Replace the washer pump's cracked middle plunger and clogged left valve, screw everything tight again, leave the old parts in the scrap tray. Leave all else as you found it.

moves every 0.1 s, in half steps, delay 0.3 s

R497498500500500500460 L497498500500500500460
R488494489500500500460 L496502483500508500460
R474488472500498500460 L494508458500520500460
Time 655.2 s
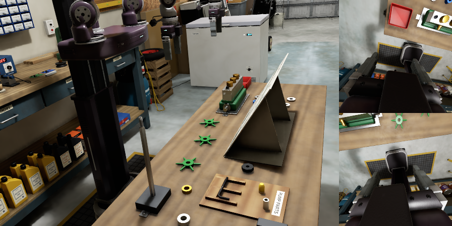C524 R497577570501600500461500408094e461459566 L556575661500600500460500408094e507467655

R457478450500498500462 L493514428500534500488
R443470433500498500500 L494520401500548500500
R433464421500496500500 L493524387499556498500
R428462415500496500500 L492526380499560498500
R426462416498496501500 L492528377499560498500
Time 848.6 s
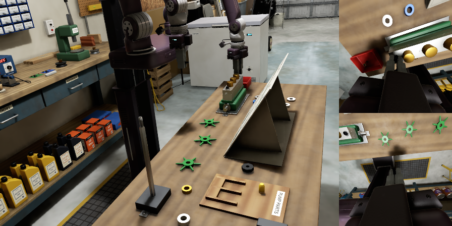C524 R505581538500600500463500407005e472469567 L573618611500600500413500451010e550496628

L498500504500618500500
L500500503502618499500
L500500503502618499500
L500500503500618500500
L500500503500620500500
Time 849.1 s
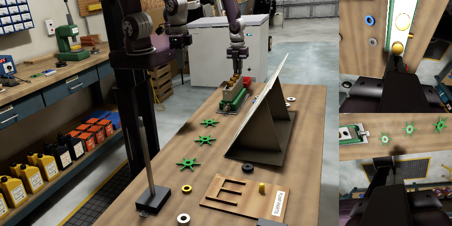C524 R505581538500600500463500407005e472469567 L573618611500600500417500555010e550496628

L500500503500618500500
L500500503500610500500
L500500503500568500500
L501500502500526500500
hold
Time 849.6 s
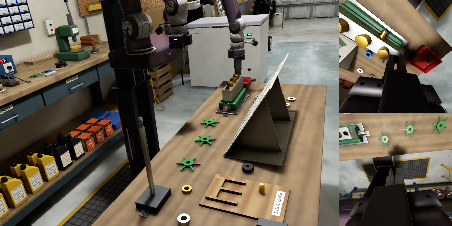C524 R505581538500600500463500407005e472469567 L573618611500600500511500599010e550496628

hold
L500500503499486498510
L500498503499466498507
L500498503500430500500
L498498501500400500500
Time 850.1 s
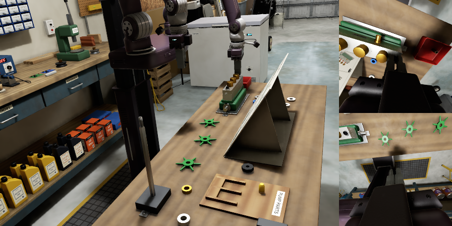C524 R505581538500600500463500407005e472469567 L573618611500600500531500595013e550496628

L498498501500386500500
L498498501500382500500
L498498501500380500500
L498500501500382500500
L498500501500382500500
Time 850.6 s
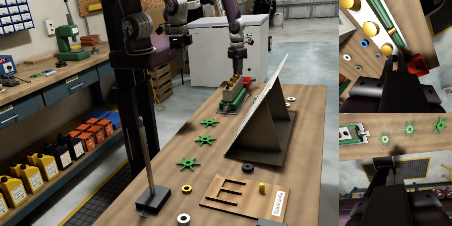C524 R505581538500600500463500407005e472469567 L573618611500600500454500589017e550496628

L498498501500382500500
L498498501500382500500
L498498501500382500500
L498498501500382500500
L498498501500380500500
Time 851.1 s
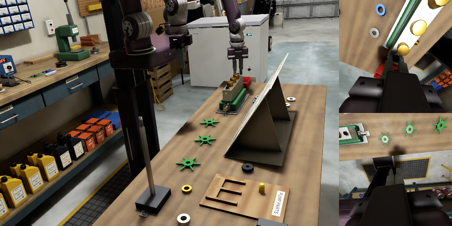C524 R505581538500600500463500407005e472469567 L573618611500600500400500499017e550496628

L498498501500382500500
L498498501500382500500
L498498501499382498500
L498500501499382498500
L498500501500382500500
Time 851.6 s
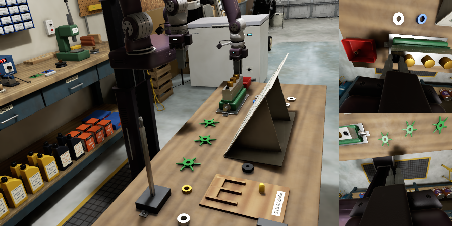C524 R505581538500600500463500407005e472469567 L573618611500600501456500410017e550496628

L498498501500382500500
L498498501499382498500
L498498501499382498500
L498498501500382500500
L498498501500382500500
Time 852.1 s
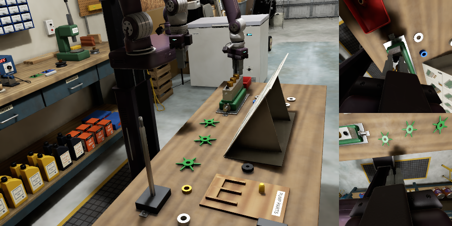C524 R505581538500600500463500407005e472469567 L573618611500600501560500420017e550496628

L498498501499382498500
L498498501499390498500
L498498501500430500500
hold
hold
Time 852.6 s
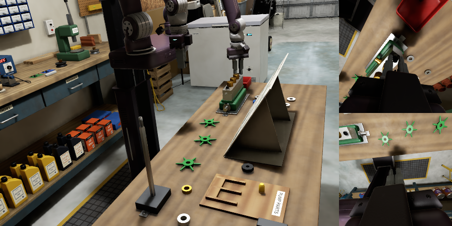C524 R505581538500600500463500407005e472469567 L573618611500600500599500516017e550496628

hold
L498500501500514500482
L497500500500532500500
L498500501500568500500
L498500501500600500500
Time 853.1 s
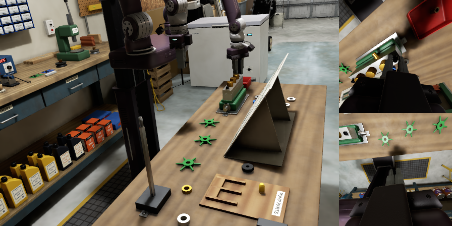C524 R505581538500600500463500407005e472469567 L573618611500600500594500535017e550496628

L498500501500616500500
L498500501500620500500
L498500501500620500500
L498500501500618500500
L498500501500618500500
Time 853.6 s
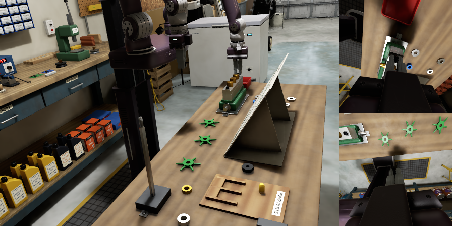C524 R505581538500600500463500407005e472469567 L573618611500600500591500459010e550496628

L498500501500618500500
L497500503500618500500
L497500503500618500500
L497500503501618502500
L497500503501618502500
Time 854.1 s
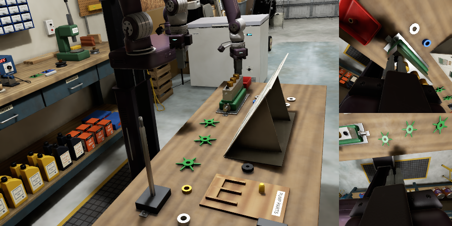C524 R505581538500600500463500407005e472469567 L573618611501600500504500400010e550496628

L497500503500618500500
L497500503500618500500
L497500503500618500500
L497500503500618500500
L498500504502618499500
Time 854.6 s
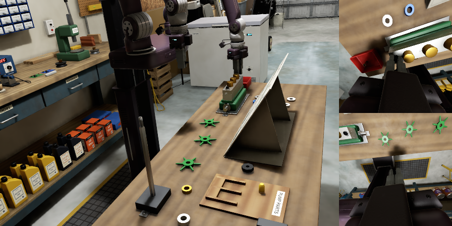C524 R505581538500600500463500407005e472469567 L573618611500600500413500451010e550496628

L498500504502618499500
L500500503500618500500
L500500503500618500500
L500500503500620500500
L500500503500618500500
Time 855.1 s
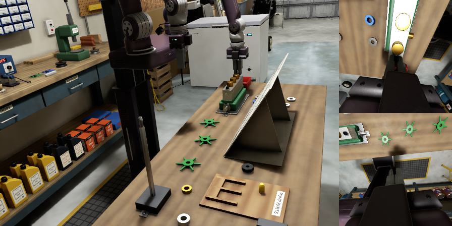C524 R505581538500600500463500407005e472469567 L573618611500600500416500555010e550496628

Re500502500 L500500503500618500500e506498495
L500500503500610500500
L500500503499570498500
L498500501499526498500
hold
